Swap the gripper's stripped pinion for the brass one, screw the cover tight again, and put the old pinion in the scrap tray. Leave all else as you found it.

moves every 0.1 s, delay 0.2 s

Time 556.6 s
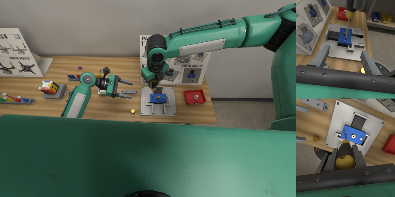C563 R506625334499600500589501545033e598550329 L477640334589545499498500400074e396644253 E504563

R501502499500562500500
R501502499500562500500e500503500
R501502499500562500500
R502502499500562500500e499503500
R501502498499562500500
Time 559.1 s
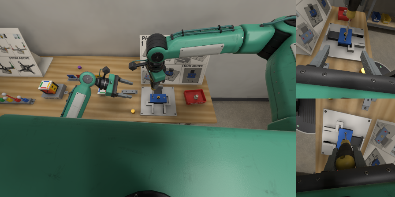C563 R506623333499600500450499586033e599557328 L477639334589545499498500400074e396644253 E504563

R501499499500442500500
R501498498500442500500
R501500498500442500500
R501499499500443500500
R501499499500443500500e499495501
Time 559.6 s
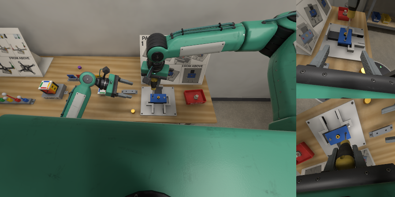C563 R506623333499600500400499500033e599555328 L477639334589545499498500400074e396644253 E504563

R501499499501443500500
R501499499501442500500
R501499499500442500500
R501499499500442500500e500498500
R501499499500442500500
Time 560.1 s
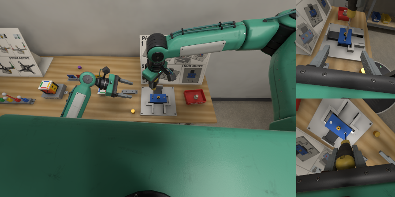C563 R506623333499600500451500413033e599553328 L477639334589545499498500400074e396644253 E504563

R501499499500442500500e500496500
R500499499501446500500
R500499500501466500500
R500499499500487500500
R501499499
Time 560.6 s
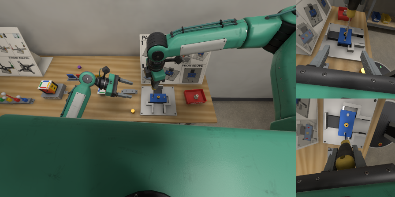C563 R506622333499600500546500411033e598551328 L477638334589545499498500400074e395644253 E504563

hold
R501500499
R500503499
R499506500500504500500
R499505500500524500500e497504502
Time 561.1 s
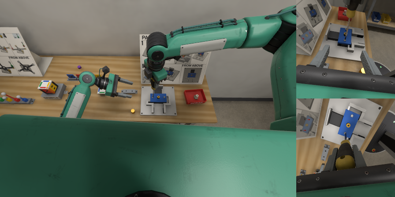C563 R506623334499600500550500414033e598552328 L477638334589545499498500400074e395644253 E504563

R499505500500547500500e499504501
R500505499501559500500e500504501
R500505499501562500500e501506500
R501505499501562500500e503509499
R501505500501562500500e502508500
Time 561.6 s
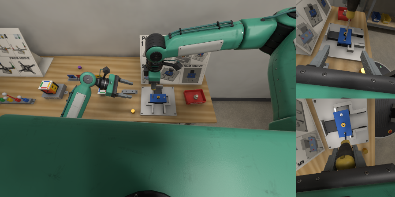C563 R506623334500600499475499403033e597553329 L477639334589545499498500400074e396644253 E504563

R501505499501562500500e501507500 Le501500502
R501505499500562500500e499506500
R500505499500562500500 Le501496501
R500503498500562500500
R500503498500561500500
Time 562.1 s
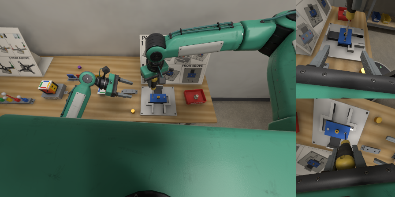C563 R506623334500600499402500480033e598554329 L477639334589545499498500400074e396644253 E504563

R500503499500557500500
R500503499500537500500
hold
R501503498500502501500
hold
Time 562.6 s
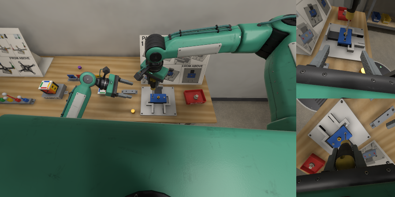C563 R506624334500600500416500554033e598557329 L477639334589545499498500400074e396644253 E504563

R501503499500504501500
R500503499500521500500
R500503499500539500500
R500503499500549500500e500506500
R501502499500548501500 Le501500502
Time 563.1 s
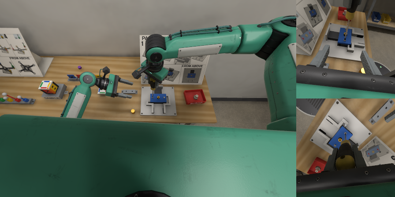C563 R506624334500600500435500576033e598559329 L477639334589545499498500400074e396644253 E504563

R500502499500530501500
R500502499500512501500
hold
hold
R500498499500497501500
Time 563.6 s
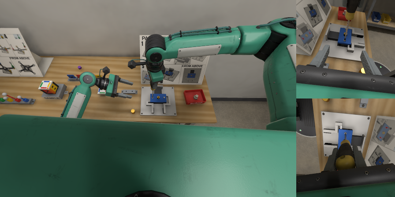C563 R506624334500600500475500597033e598559328 L477639334589545499498500400074e396644253 E504563

R500494498500489501500
R500494498500470501500
R500496498500452500500
R501498499500442500500
R501498499500440500500e498493501
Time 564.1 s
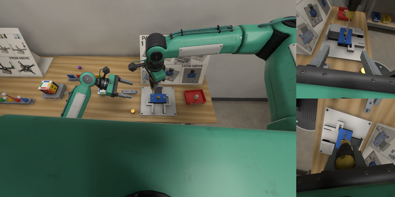C563 R506623334499600500439500580033e598558328 L477639334589545499498500400074e396644253 E504563

R501499499500440500500 Le500500502
R500499499500440500500
R500498499500440501500
R501501498500440500500
R502499499500440500500
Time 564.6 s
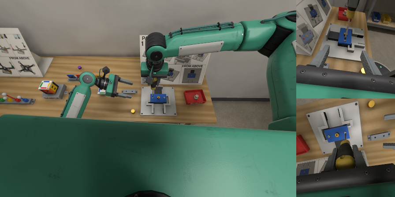C563 R506623334499600500401499483033e598555328 L477639334589545499498500400074e396644253 E504563

R501499499500440500500
R501499499500441500500e501497500
R501499499500440500500
R501499499500440500500
R501499499500440500500e500497501
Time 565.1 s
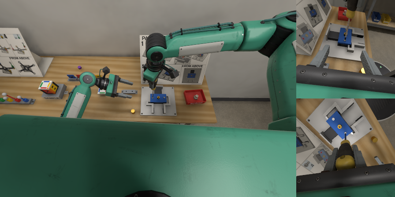C563 R506623334500600500469500405033e598555328 L477640334589545499498500400074e396644253 E504563

R501499499500441500500
R500499499500444501500e499495500
R500499499500464501500
R500499499500486500500
R501499499
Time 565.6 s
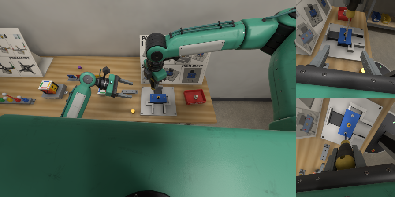C563 R506623334499600499560500420033e598552328 L477639334589545499498500400074e396644253 E504563

hold
R501499499500497500500
R500499499501480500500
R499499499501461499500
R499499499500452499500
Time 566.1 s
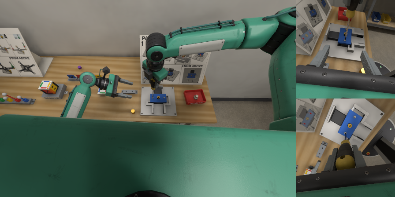C563 R506623334500600500570500429033e598552329 L477639334589545499498500400074e396644253 E504563

R500499499500451500500
R501499499500450500500e499496500
R501499499500450500500
R500499499499451500500
R500499499499451500500
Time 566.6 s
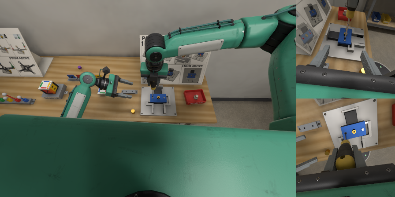C563 R506623334501600501599499510033e597551329 L477639334589545499498500400074e395644253 E504563

R500499499499450500500
R500499499499450500500e500497500
R500499499500450500500 Le501500502
R500499499500453500500
R500502499500470500500
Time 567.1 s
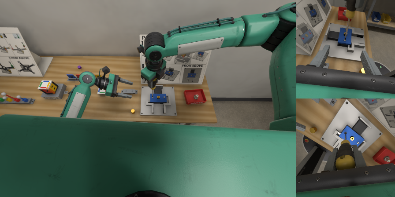C563 R506622334501600500553499585033e596549329 L477638334589545499498500400074e395644253 E504563

R501508498499493500500
R501505499500522500500
R501503499501545501500
R502503499501556501500
R502503499501559501500e503506499
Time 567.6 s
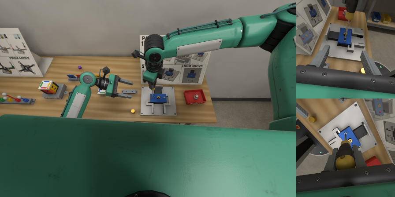C563 R505624334501600500558499582033e596551329 L477639334589545499498500400074e396644253 E504563

R501503499501559501500
R501503499501559500500e500503500
R501502499500559500500
R501502498501560501500
R501502498501560501500e501504500
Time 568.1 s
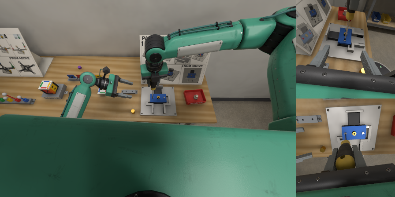C563 R506624334501600500600499491033e597553329 L477639334589545499498500400074e396644253 E504563

R501502498501561501500
R500502499500561500500
R500502499500562500500
R500502498501562501500e500505500
R501502498501558501500 Le501499502
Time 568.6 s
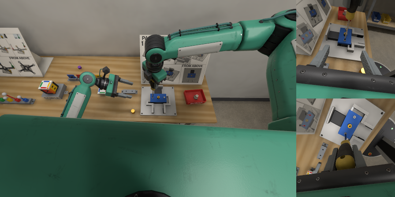C563 R506624334501600500542500409033e597555329 L477639334589545499498500400074e396644253 E504563

R501502499500540501500
hold
R501502499500508500500
hold
hold
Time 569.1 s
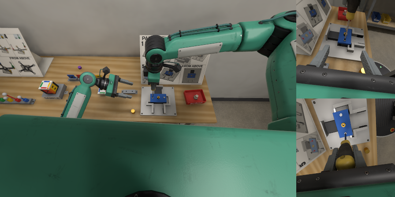C563 R506624334500600501493501400033e597555329 L477640334589545499498500400074e396644253 E504563

R501497499
R501491499500504500500
R503485499499497500500
R505480499500487500500
R509482498500470499500
R512495498500455499500
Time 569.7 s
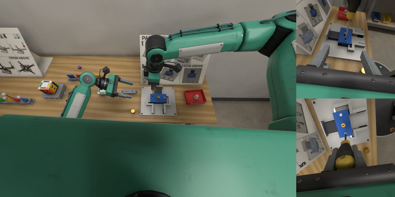C563 R506621333500600500496500400033e599552327 L477639334589545499498500400074e396644252 E504563

R514499500499448500500
R515500500499448500500
R515499500500448500500
R514499498500447500500e512497494
R514499498500447500500e511495494
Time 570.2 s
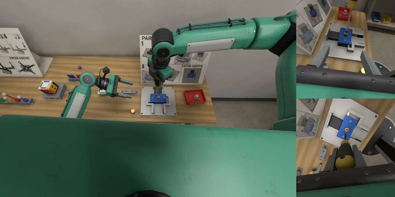C563 R513619334500600500571500430033e605552325 L477639334589545499498500400074e396644252 E504563

R514499499499447500500
R514499499499447500500
R514500499499447500500
R513500499500448500500
R510501499500450500500
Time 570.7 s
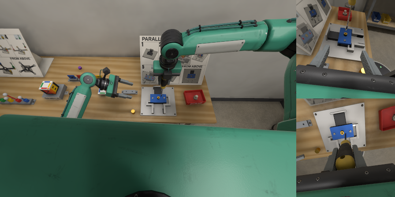C563 R520620333500600500598500519033e612552322 L477640334589545499498500400074e396644252 E504563

R506502499500459500500e505498497
R503502499500470500500
R501501499500483500500
R500499499
hold
